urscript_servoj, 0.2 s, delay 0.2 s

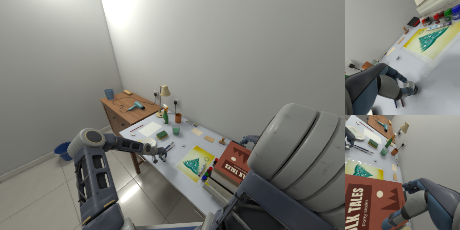R joints 40 0 -14 125 47 42 -86, 496 -381 346, 0 0 -100, 100 0 0, 81, tips 13 -10 103, 18 89 104, 3 90 105, -11 90 102. L joints 38 68 47 109 -34 -1 -32, 699 33 41, -2 -17 -99, -66 74 -12, 8, tips 13 -25 105, 13 -54 106, 6 -37 56, -8 -35 50. Torso joints 535. Camera 151 -4 795, 83 -4 -56, -5 -100 0
servoj([0.6927, -0.0045, -0.2483, 2.1751, 0.8116, 0.7326, -1.4967]) # right
rq_move(0) # right
set_thumb([0.013, -0.010, 0.103]) # right
set_index([0.018, 0.089, 0.104]) # right
set_middle([0.003, 0.090, 0.105]) # right
set_ring([-0.011, 0.090, 0.102]) # right
servoj([0.6596, 1.1807, 0.8202, 1.9071, -0.6008, -0.0093, -0.5638]) # left
rq_move(231) # left
set_thumb([0.013, -0.025, 0.105]) # left
set_index([0.013, -0.054, 0.106]) # left
set_middle([0.006, -0.037, 0.056]) # left
set_ring([-0.008, -0.035, 0.050]) # left
set_torso([0.535])

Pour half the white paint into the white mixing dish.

rq_move(206) # left
set_thumb([0.013, -0.017, 0.105]) # left
set_index([0.013, -0.061, 0.106]) # left
